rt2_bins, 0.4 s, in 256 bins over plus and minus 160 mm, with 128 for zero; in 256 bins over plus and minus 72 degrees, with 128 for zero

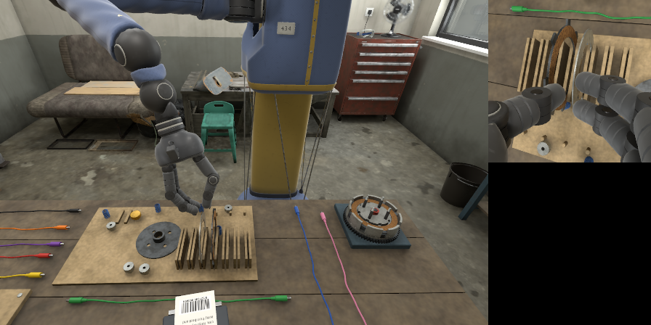R 784 -303 151, 35 33 -88, 17 -94 -28, 8, tips 0 -16 177, 15 15 178, -15 14 178. Base. Camera 1229 -190 579, -82 -1 -57, -2 100 1

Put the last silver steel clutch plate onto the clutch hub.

0 134 129 114 128 128 128 243 128 128 128 128 128 128 128 128 128 128 128 128
